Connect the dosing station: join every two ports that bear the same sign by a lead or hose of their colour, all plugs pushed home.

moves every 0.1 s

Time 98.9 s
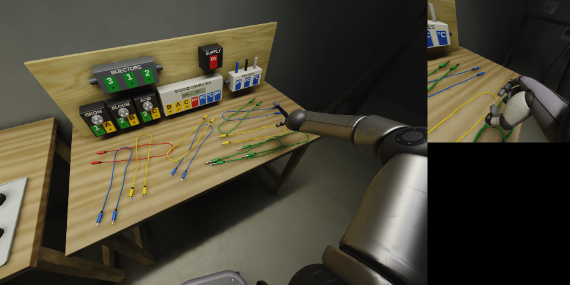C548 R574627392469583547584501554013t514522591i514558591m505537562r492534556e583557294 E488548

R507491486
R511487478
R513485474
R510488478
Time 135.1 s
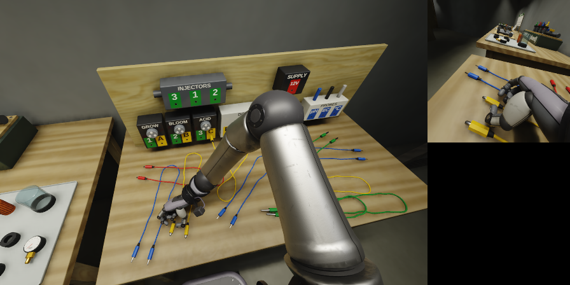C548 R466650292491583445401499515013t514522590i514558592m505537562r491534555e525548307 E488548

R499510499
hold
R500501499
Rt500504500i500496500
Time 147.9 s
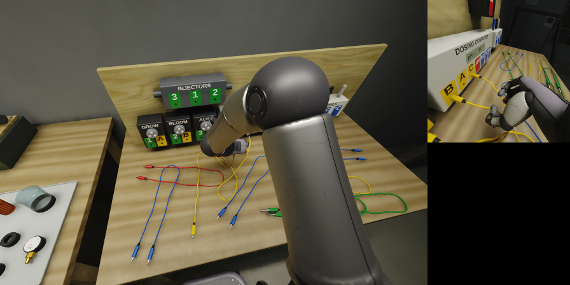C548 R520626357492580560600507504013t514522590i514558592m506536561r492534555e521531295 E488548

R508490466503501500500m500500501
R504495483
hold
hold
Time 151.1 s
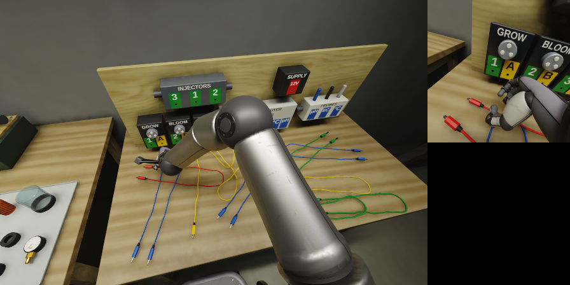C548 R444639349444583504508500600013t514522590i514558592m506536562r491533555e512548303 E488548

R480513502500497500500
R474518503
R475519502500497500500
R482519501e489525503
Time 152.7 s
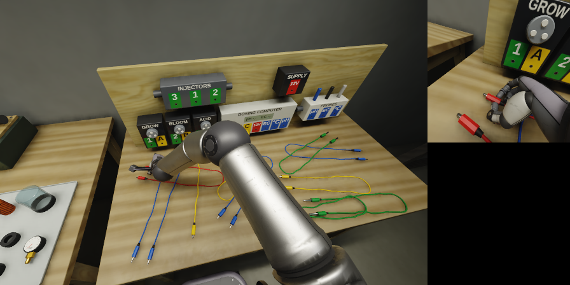C548 R434652350444583502504500600004t515527590i515550592m506536562r492533555e506563305 E488548

Rt500502500i500499499
Rt500502499i501496498
Rt500507497i501492496m500500498r500501498
Rt501510495i502489494m500500497r500500497
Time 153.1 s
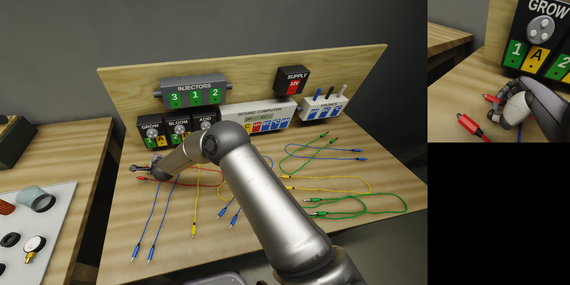C548 R434652350444583502504500600002t515527590i515547592m506536562r491534554e506563305 E488548

hold
Rm500500497r500500498
Rr500500498
R500497500m500500497r500500498
R500495500
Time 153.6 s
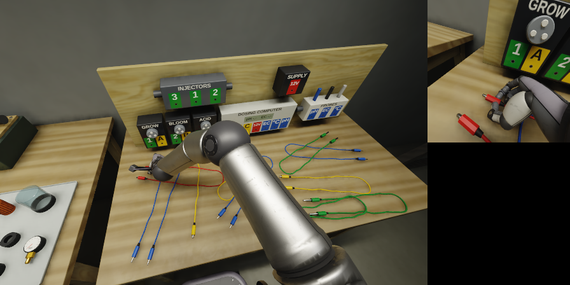C548 R434651350444583502504500600001t515528590i516547592m506536557r492534550e506563305 E488548

R500493500m500500497r500501498
R500493499
hold
Rm500501498r500501498
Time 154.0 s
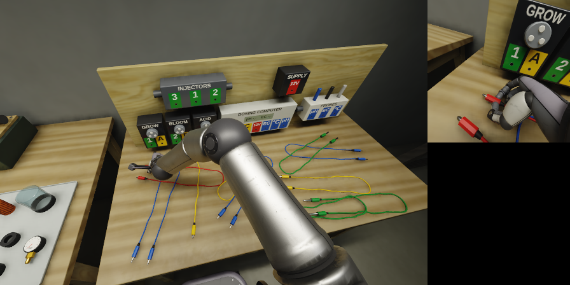C548 R434650350444583502504500600001t515528590i516547592m506536554r491535549e506561304 E488548

R500498499
hold
hold
hold
R500489499t502515492i503485491m500500501
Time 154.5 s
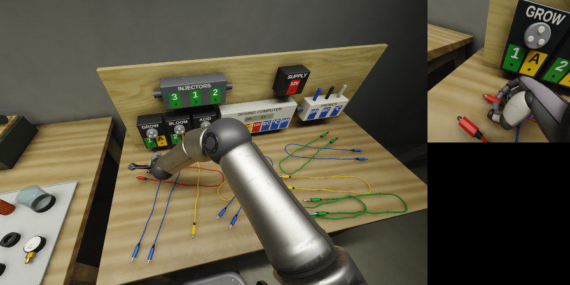C548 R434649350444583502504500600002t515528590i516547592m506537553r491536547e506561304 E488548

R500478498t503522486i505480484
R502466492501500503500i505479484
R504460484501500507500t503523485i505479483m500500499r500501500
R506453475501500511500t503521487i505480485
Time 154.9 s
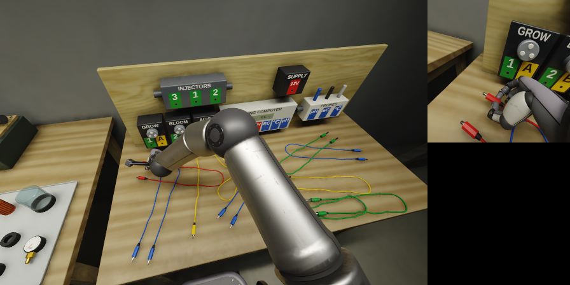C548 R434642349443582503504500600001t515528590i515547592m506537554r491536547e509554304 E488548

R508448470500500514500t502517490i504483488m500501498r500501499
R513444469501501514500t502515491i504484489m500501499
R521443472501504514500t502518489i504483487
R533445482501509510500t503520487i505481485m500500501
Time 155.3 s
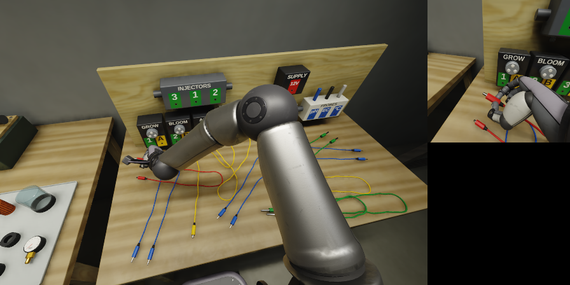C548 R438622338430571505506500600002t515528590i515547592m506538552r491537546e522543303 E488548

R545449493500514507500t503522486i505479484
R554454502499518504500t503523485i505479482r500500501
R559460507499520502500
R563465509499521501500e543472474
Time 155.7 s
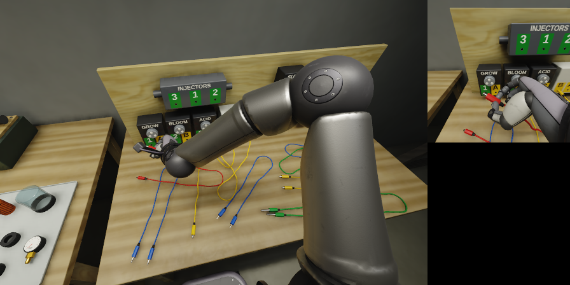C548 R455606338427566518524501597001t515528591i516547592m506538553r491537547e537530297 E488548

R565470511499522500500e541477473
R567476511498523499500e540481474
R569482512498524499500e536485474
R570489512498524498500e533489477
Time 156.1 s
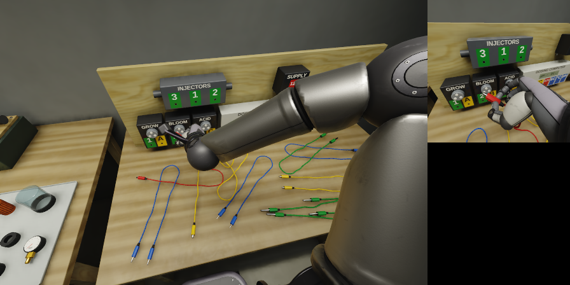C548 R477597342434566535548502588001t515528591i516547592m506538553r491537547e551523288 E488548

R570495513497525498500e530494480
R570502513497525498500
R570509513496524498500
R568516513496524497500
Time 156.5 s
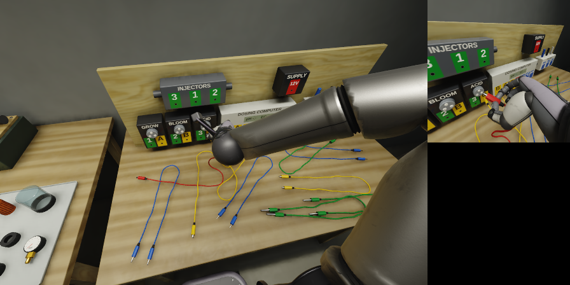C548 R501597347446568549570504571001t515528591i516547592m506538553r491537547e561522282 E488548

R567522512496523497500
R564527512495523497500
R562532512495522498500
R560536511495521498500t503521487i505480484
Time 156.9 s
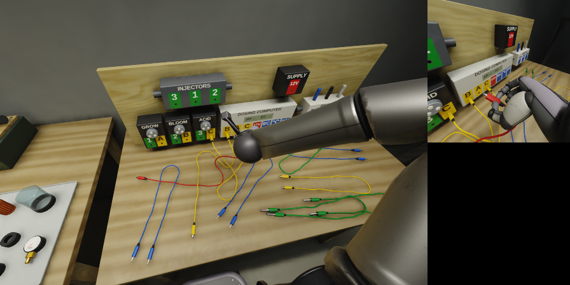C548 R524605352463573558587505550001t515528591i516547592m506538553r491537547e567526283 E488548

R558540511495520498500t503520487
R555543511494519498500t502516490i504483488m500500499r500500499
R552545512493518498500t501513493i503486491
R545545516492516498500t502514492i504485490
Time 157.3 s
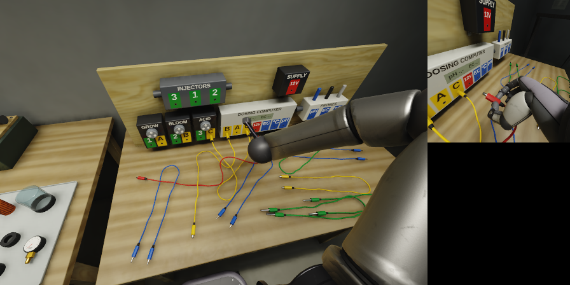C548 R544620356477577559596506529002t515528591i515547592m506538552r491537546e569532288 E488548

R536544522490513498500t502516491i504484489
R521536529488508497500t502518489i504483487m500500501
R506527532487504497500t503520488i505481485r500500501
R498515524490501498500t503522486i505479483
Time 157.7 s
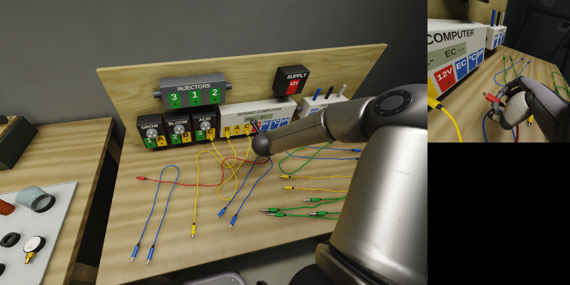C548 R553633364486585551598506516002t515528591i515547592m506538552r491537546e565540297 E488548

R496506513t503523485i505479482
hold
Rt503521486i505480483
Rt502517490i504483487m500500499r500500499
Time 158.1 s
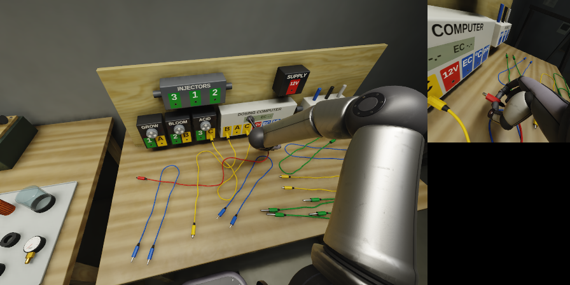C548 R553635368487588546599506516002t515528591i516547592m506538553r491537547e563542300 E488548

Rt502512493i503487491
Rt501511494i502488492
hold
hold
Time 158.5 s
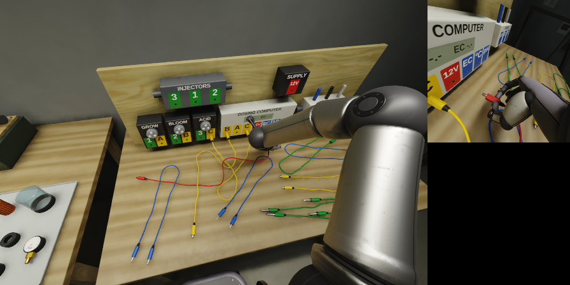C548 R553635368487588547598506516002t515528591i517547592m506538552r491537546e563542300 E488548

R499498499
hold
hold
R499499499
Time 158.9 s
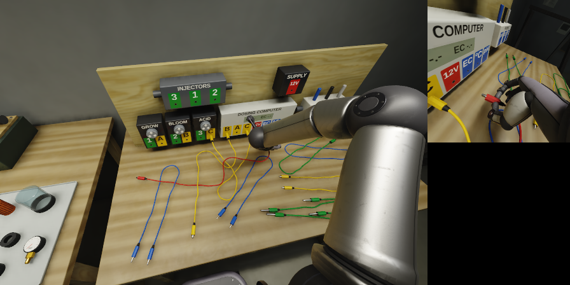C548 R553635368487588547599506516002t514528591i518546592m506538552r491537546e563542300 E488548

hold
hold
R497502511497504500500
R495504522494507499500
R492505531492509499500
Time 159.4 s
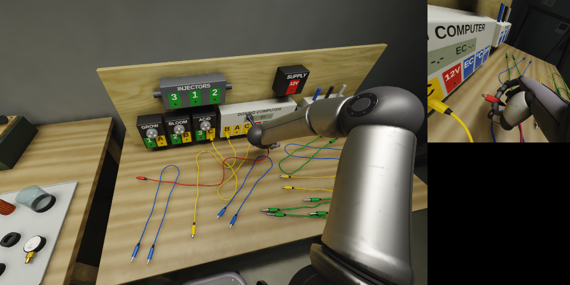C548 R552636371489589545599506512002t514528591i518546592m506538552r491537546e560544302 E488548

R491506531492508500500t503513493i501487491m500500501r500500501
R491504528t503515492i501485490
R493503523497503500500t504518490i503484488
R496501515t504520488i504482486
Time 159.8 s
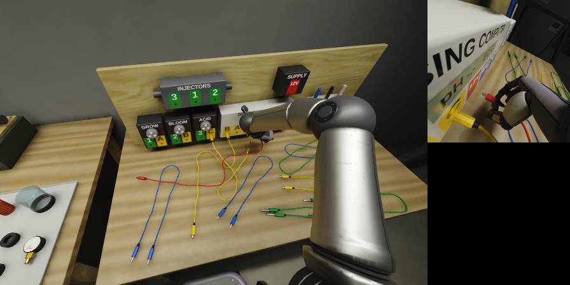C548 R550638380492592539600507505002t515528591i516546592m506538553r491537547e554551307 E488548

hold
Rt503521487i505481485
hold
hold
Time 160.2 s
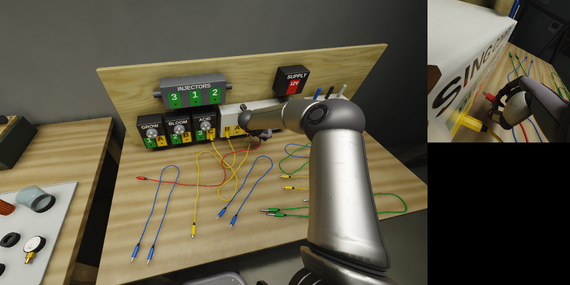C548 R549638383492592538600507504002t515528591i515546592m506538553r491537547e553553308 E488548

R499498499501495500500
R500498499501490501500
R500499499502486501500
R500499499502486501500
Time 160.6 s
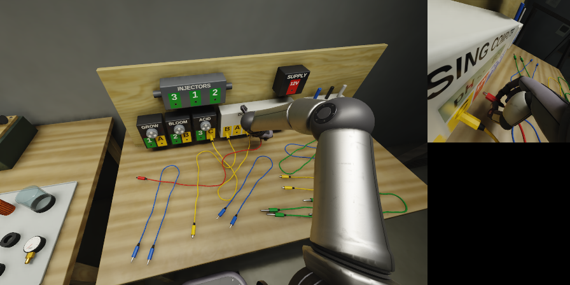C548 R549638383487592538599507515002t515528591i515546592m506538553r491537547e555552307 E488548

R500499499501490500500
hold
R499499499500498500500
hold
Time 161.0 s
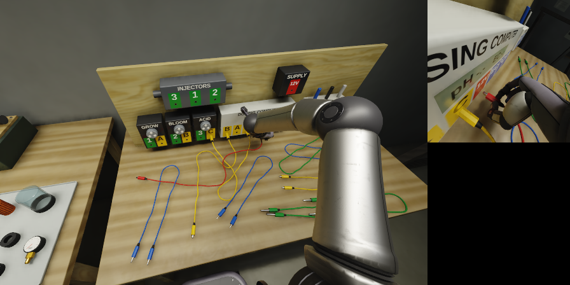C548 R549638382485591538597507522002t515528591i515546592m506538553r491537547e557551306 E488548

hold
hold
R500498502
R499498504
R499498505
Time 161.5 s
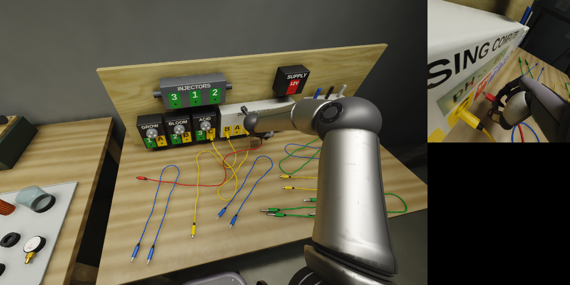C548 R549638383485591538597507522002t515528591i515546592m506538553r491537547e557551306 E488548

R498499505
R497499505
R496499505
R495499506
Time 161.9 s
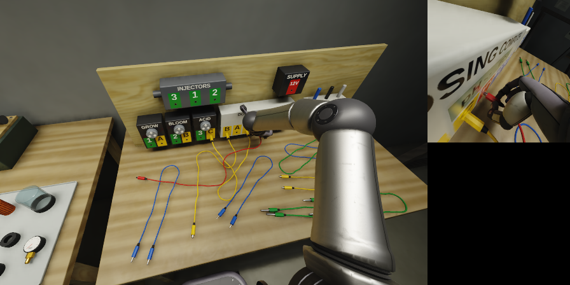C548 R549638385485591538597507522002t515528591i515546592m506538553r491537547e556552307 E488548

R494499507t502519489i504482486
R492499508t503521487i505480484
R492498509t503522485i505479482
R492497510
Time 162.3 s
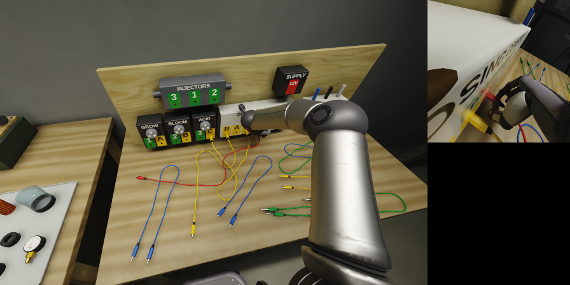C548 R547638387485591538597507521001t515529590i515547592m506538553r491537547e554554308 E488548

R494497511t503522486
R495497509
R495499509
R495500508
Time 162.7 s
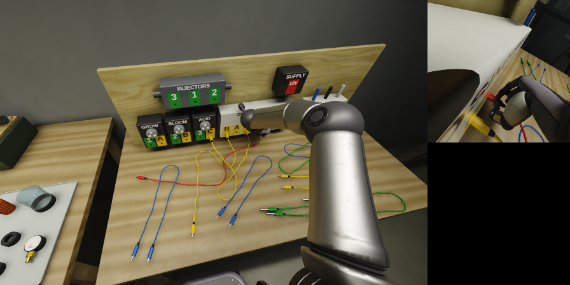C548 R547638389485591538597507521001t513529590i515547592m506538553r491537547e553555310 E488548

R494500507
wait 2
R495500505
R497499502t504517490i504482487
R498499500t501506497i501493496
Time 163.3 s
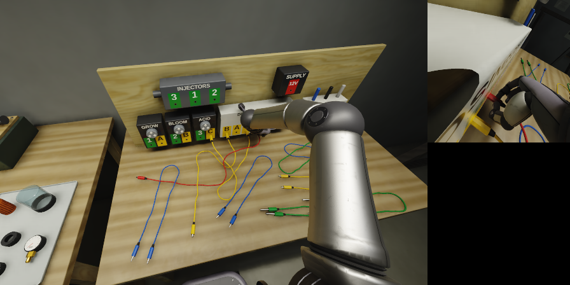C548 R547638388485591538597507521001t513529590i515547592m506538553r491537547e553555309 E488548

R500498498t500499500i500501500
Rt500498500i500502500
R500497498t500496500i500502500
R501490493t500495500i500503499
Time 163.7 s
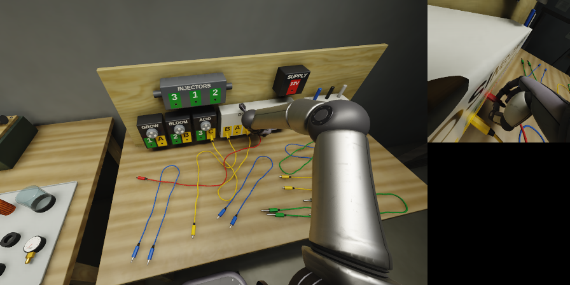C548 R548638387485591538597507522005t513527590i515551593m506538553r491537547e555553308 E488548

R503482486501500500500i499505499m500499503r500499502
R505477472504500500500t501496500i499507499m500499506r500498505
R508477459508501501500t501498501i499505500m500498506r500498505
R511479445512501502500i500502500m500500505r500498505
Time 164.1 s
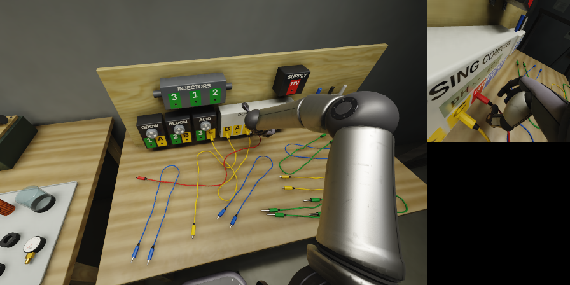C548 R550631380484590542597507522012t513522590i514557592m506537558r491535551e560545303 E488548

R513480436515501503500m500500504r500499504e539469461
R511483437515501504500
R508486446513501504500
R504491465
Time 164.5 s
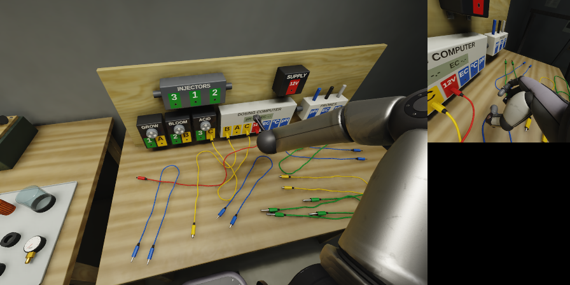C548 R554625361482581556597507522012t514522591i514557592m506537562r491534555e572537290 E488548

hold
R500498495501500500500
hold
hold
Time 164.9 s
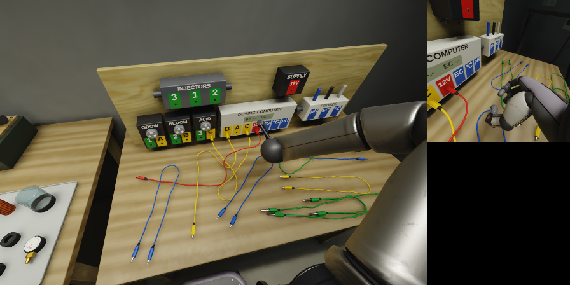C548 R555624357481579559597507522012t514522591i514557592m506537562r491534555e575536287 E488548

hold
B500504500
B499516500
B498532499
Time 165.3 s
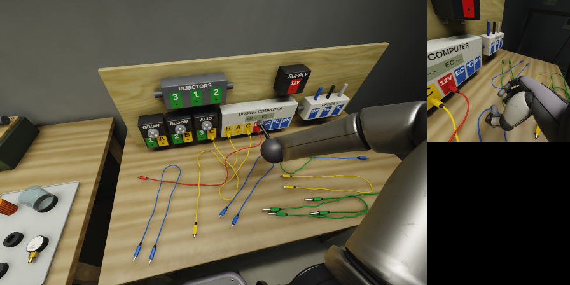C548 R554625356480579559597508522012t514522591i514557592m506537562r491534555e574536287 E488548

B497546498
B497553498
R498499499 B498552499
B498543499
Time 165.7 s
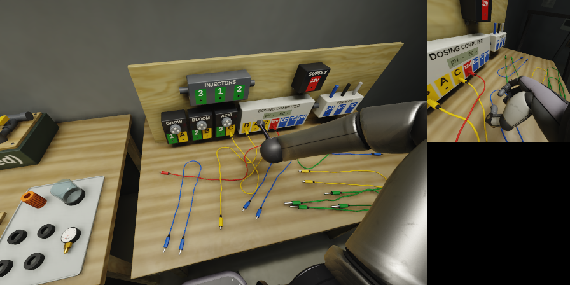C548 R555624357481579559597507522012t514522591i514557592m506537562r491534555e578536288 E488548

B499528499
B499512499
hold
hold
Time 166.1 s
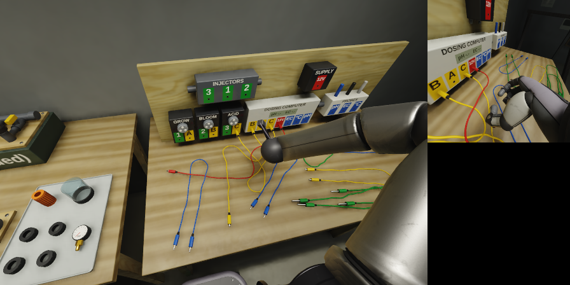C548 R555624357481579559597507522012t514522591i514557592m506537562r491534555e575536287 E488548

hold
hold
hold
hold
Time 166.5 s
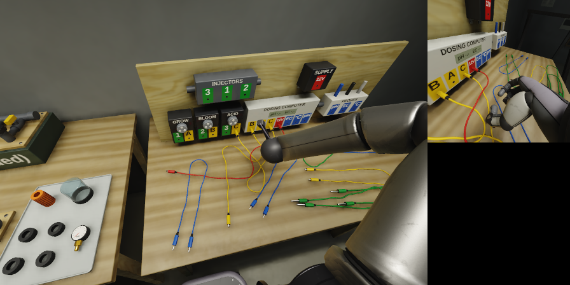C548 R555624357481579559597507522012t514522591i514557592m506537562r491534555e575536287 E488548

hold
R494499499505494497500
R488498499510488493500
R482499498517481490500
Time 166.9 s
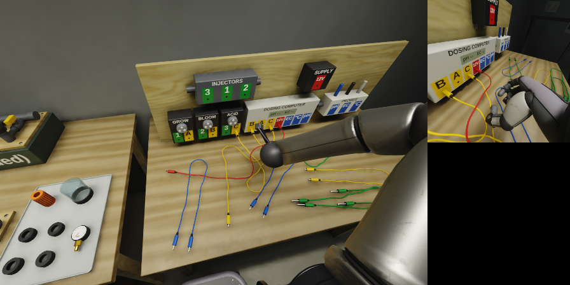C548 R553624357480575562595501530012t514522591i514557592m506537562r491534555e575536288 E488548

R478498498521475490500
R477498496522470493500
R477498493521467497500
R479498489519465501500
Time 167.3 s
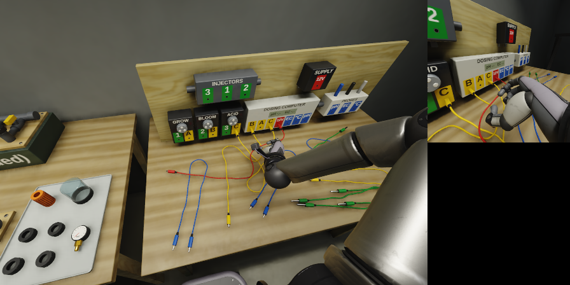C548 R545623356462561570580483558012t514522591i514557592m506537562r491534555e578541289 E488548

R480497487516464503500
R482497484513462505500
R483497483509461507500
R484499480505461507500
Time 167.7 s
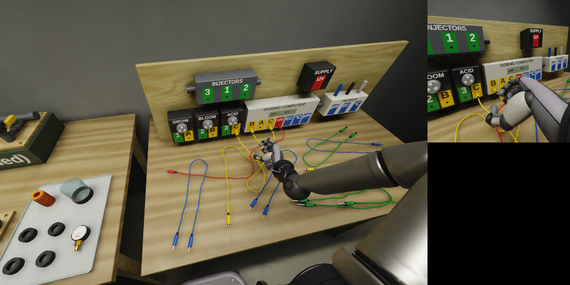C548 R538622350431548554550477584012t514522591i514557592m506537562r491534555e588546283 E488548

R484499479502460506500e518510481
R485500478499460505500e509503489
R485501478496460503500
R485502477494461500500
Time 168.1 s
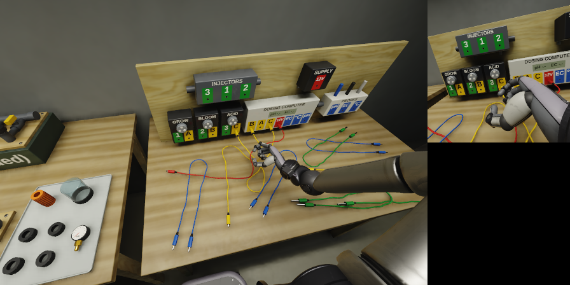C548 R533622342412543517509480598012t514522591i514557592m506537562r491534555e592548278 E488548

R484503476493460497500
R483503475493460495500
R482504475493460493500
R482504476495461491500
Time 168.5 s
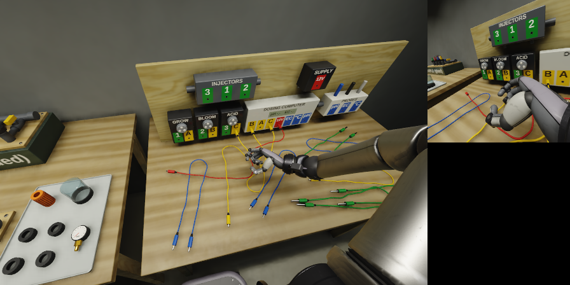C548 R528623333417548474464488593012t514522591i514557592m506537562r491534555e583543286 E488548

R481505476498461489500
R481505477501462487500e461493525
R480506477504462487500e462493521
R480506478507463487500e463493517
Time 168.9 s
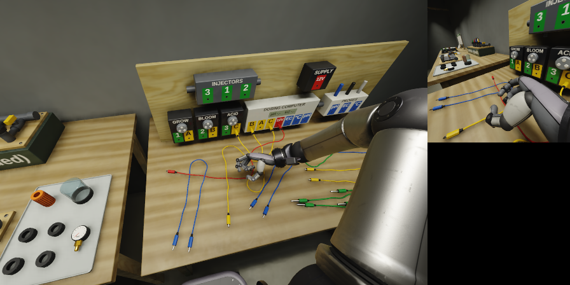C548 R522626324444559443426495568012t514522591i514557592m506537562r491534555e569540295 E488548

R479507478510464488500
R478508479513464489500
R478510479515465491500
R479513478517465493500e457492507
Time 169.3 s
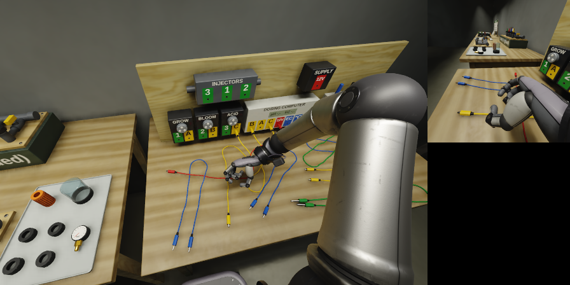C548 R517629317478574436405499531012t514522591i514557592m506537562r491534555e556538299 E488548

R481517477516468495500
R485523477513476497500
R490527479508485498500e475507509
R495521486e482507507
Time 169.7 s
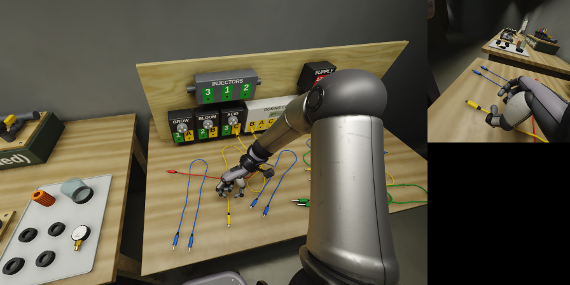C548 R513637310497583444400500504012t514522591i514557592m506537562r491534555e545537302 E488548

R498512492
hold
hold
hold
hold
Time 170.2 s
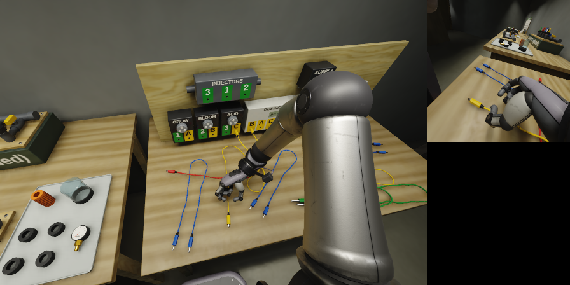C548 R513639309498583444400500504012t514522591i514557592m506537562r491534555e542538303 E488548

R498506490
R497513480500499500500
R497519473
R497519475
